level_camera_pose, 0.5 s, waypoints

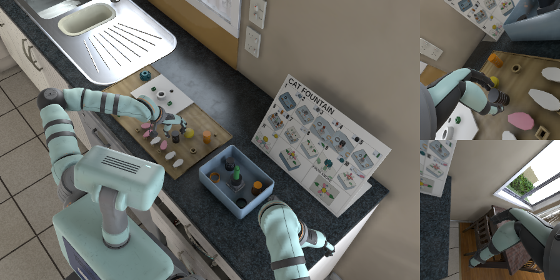R 243 984 388, 0 100 0, 100 0 -7, 81, tips 13 -10 103, 18 89 104, 3 90 105. L -130 1213 926, 0 100 0, -90 0 -44, 41, tips 12 -13 105, 20 -66 106, 6 -66 106. Base. Camera 1269, 0 80 59, 100 0 0
R561746347500600500600500493081t500500500i500500500m500500500 L468803481500600500410500456041t500500500i500500500m500500500 B500500500

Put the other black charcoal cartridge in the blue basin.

L468803482500600500410500456010t500490500i500510500m500511500
